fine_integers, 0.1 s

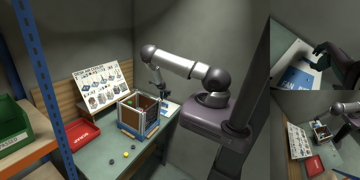R 461 -335 97, 0 -7 -100, -2 -100 7, 34, tips 15 22 125, 23 71 125, 6 71 125, -10 40 66, -22 39 60. Base. Camera -22 684 735, 55 -70 -46, -78 -62 1
46100,-33513,9746,30699,-279,-23,3401,1511,2194,12462,2346,7103,12539,578,7087,12513,-999,3989,6647,-2154,3869,5996,0,0,0

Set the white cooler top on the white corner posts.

46096,-33676,8779,30708,-119,7,3400,1475,2189,12458,2343,7108,12537,575,7137,12507,-1005,3994,6644,-2131,3865,6005,0,5,0
